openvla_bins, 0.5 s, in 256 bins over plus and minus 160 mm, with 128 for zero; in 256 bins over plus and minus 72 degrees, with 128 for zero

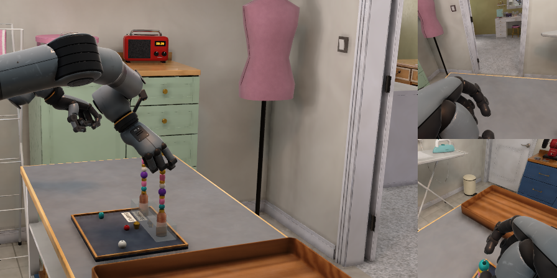R -122 74 1559, 25 77 59, 63 33 -70, 13, tips 17 26 107, 26 67 109, 6 44 75, -13 41 66. L -368 -24 1856, 39 92 -6, -56 18 -81, 10, tips 17 -28 107, 26 -64 109, 6 -44 75, -13 -40 66. Base. Camera 640, 4 -97 -23

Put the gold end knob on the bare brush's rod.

101 148 125 124 130 129 36 128 128 128 128 128 128 128 128 128 128 128 128 128 128 128 128 128 128 26 128 128 128 128 128 128 128 128 128 128 128 128 128 128 128
